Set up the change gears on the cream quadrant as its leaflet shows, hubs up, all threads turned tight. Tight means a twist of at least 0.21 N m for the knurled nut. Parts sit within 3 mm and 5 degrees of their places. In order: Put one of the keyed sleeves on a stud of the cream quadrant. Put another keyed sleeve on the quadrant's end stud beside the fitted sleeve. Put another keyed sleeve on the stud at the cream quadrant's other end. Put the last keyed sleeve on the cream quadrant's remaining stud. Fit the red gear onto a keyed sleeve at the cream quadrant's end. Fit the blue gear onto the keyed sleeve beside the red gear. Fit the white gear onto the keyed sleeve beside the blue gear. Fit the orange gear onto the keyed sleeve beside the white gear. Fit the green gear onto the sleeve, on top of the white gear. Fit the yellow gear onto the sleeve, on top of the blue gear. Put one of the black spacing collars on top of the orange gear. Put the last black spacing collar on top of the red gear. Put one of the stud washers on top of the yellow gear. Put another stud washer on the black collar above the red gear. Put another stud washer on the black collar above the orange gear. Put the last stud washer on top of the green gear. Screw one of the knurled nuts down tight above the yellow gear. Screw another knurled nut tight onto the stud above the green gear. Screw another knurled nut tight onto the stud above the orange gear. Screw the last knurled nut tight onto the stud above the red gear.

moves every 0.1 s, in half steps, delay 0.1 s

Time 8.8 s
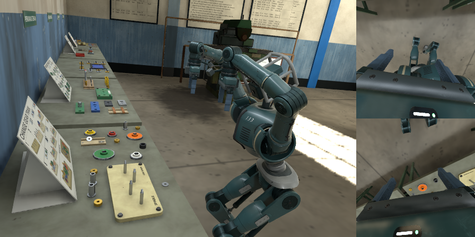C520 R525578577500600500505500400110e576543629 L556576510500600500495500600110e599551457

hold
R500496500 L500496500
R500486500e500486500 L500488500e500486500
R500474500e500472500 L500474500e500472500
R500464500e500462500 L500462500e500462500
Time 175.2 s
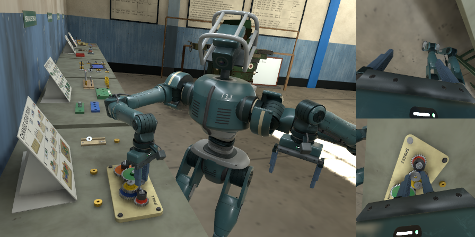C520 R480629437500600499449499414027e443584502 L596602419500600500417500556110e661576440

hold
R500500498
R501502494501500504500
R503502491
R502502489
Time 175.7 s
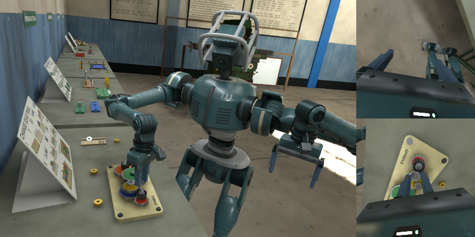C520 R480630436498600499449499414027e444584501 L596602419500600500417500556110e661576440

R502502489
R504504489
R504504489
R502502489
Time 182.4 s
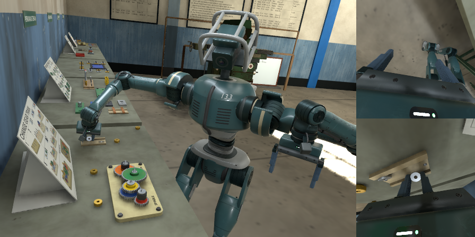C520 R398649550481582553403491480025e435575586 L596602419500600500417500556110e661576440

R503474491
R513460478496500499500
R532456458489500496500
R549462441485500494500
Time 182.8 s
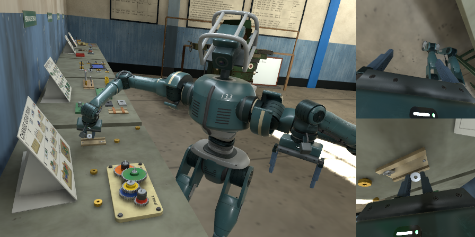C520 R401642545482585550402491480025e435574587 L596602419500600500417500556110e661576440

R560474430483498493500
R563484425483498493500
R565488423481498493500
R565488423478498491500e488492474 Le500500498
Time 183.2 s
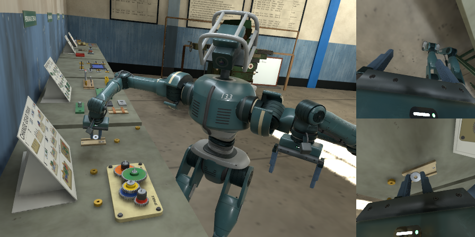C520 R415637529485592537402493479025e433574583 L596602419500600500417500556110e661576440

R565488425478500489500
R565488425476500492500
R565490425476498492500
R565488423478498491500
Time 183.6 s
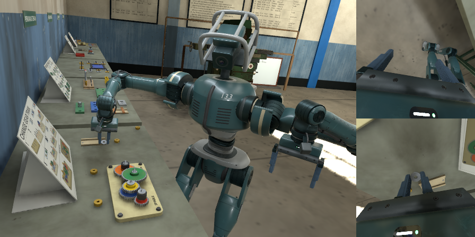C520 R430634512491597521402495479025e430573576 L596602419500600500417500556110e661576440

R565488423480498491500
R565488423480498491500e486492454 Le502500500
R563488425480498491500
R561488427483500493500
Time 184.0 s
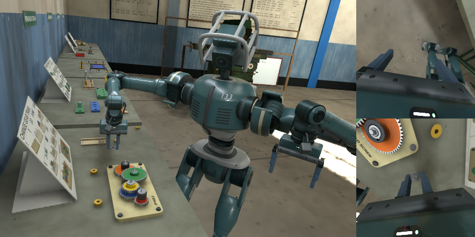C520 R444631495497600506402499478025e427572565 L596602419500600500417500556110e661576440

R560490430487500494500
R551490439489498498500
R537492456
R522496474498500498500
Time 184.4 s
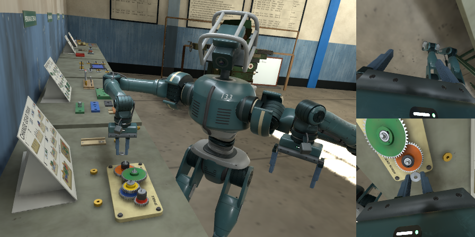C520 R455629482499600499403499478025e426572553 L596602419500600500417500556110e661576440

R508498489
hold
hold
hold
R502502498502500502500
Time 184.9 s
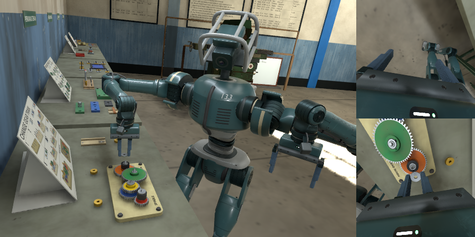C520 R456629481500600499402500478025e426572551 L596602419500600500417500556110e661576440

R503504493503500504500
R503504491
R505504491500500502500
R505504491
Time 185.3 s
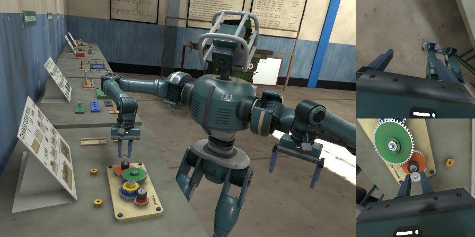C520 R457630479498600500402498478025e426572548 L596602419500600500417500556110e661576440

R505504491
R505504491
R505504491
R503506493
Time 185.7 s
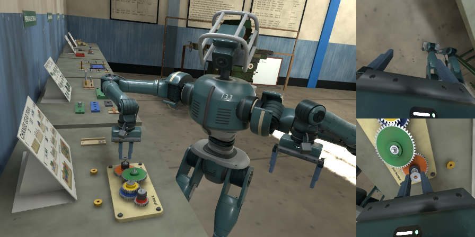C520 R458631477498600500402498478025e426572545 L596602419500600500417500556110e661576440

R501510496
R500510498
R500510500
R500510500
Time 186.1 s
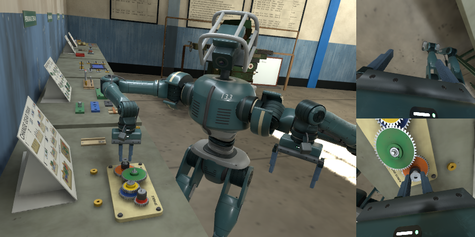C520 R458633477498600500402498478025e426573545 L596602419500600500417500556110e661576440

R500512500
R500512500
R500510502
R500508502
